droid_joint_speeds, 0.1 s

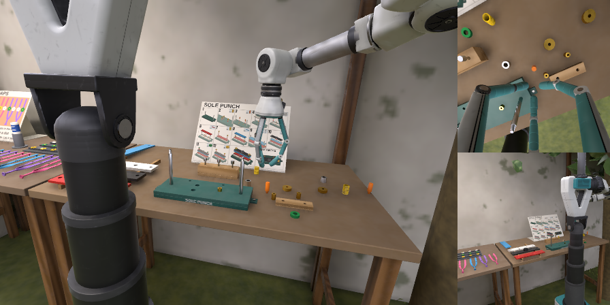R joints 66 69 -87 116 -108 76 12, 378 -276 119, 1 -1 -100, -80 -60 0, 24, tips 0 -18 199, 15 9 199, -16 9 200. Torso joints 487. Base. Camera -311 -327 351, 93 23 -29, 25 -97 4

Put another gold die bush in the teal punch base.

[-0.27, -0.02, -0.10, -0.30, -0.12, -0.36, -0.57, 0.86, 0.000, 0.000, 0.000, 0.000, 0.000, 0.000, 0.000, 0.000, 0.000, 0.000, 0.000, 0.000, 0.00]
